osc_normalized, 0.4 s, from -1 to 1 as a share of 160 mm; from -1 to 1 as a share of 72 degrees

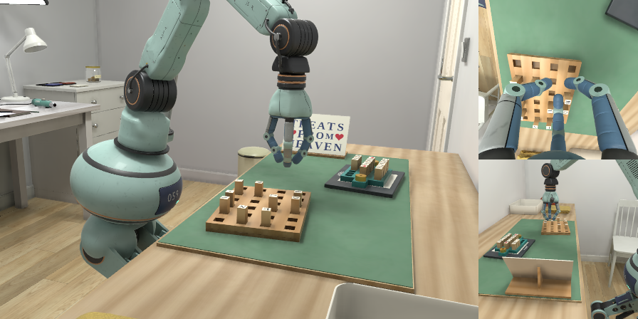R 436 -245 108, 0 1 -100, 95 -30 0, 25, tips 0 -20 147, 17 10 147, -18 11 147. Base. Camera 652 -1195 345, -31 92 -24, 94 33 3

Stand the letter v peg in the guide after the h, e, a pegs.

[-0.273, -0.539, -0.001, -0.006, -0.003, -0.491, 0.66, 0.000, 0.000, 0.000, 0.000, 0.000, 0.000, 0.000, 0.000, 0.000, 0.000, 0.000, 0.000]
